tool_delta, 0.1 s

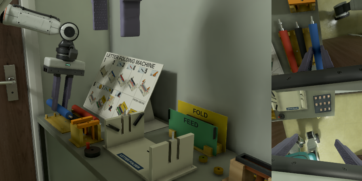R -34 23 455, 0 100 0, 38 0 -92, 128. L -263 328 970, -16 98 -12, -80 -20 -57, 25. Base. Camera 1140, 0 27 96, 100 0 0

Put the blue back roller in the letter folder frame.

R500501500 L529500459506500500490 B500500500
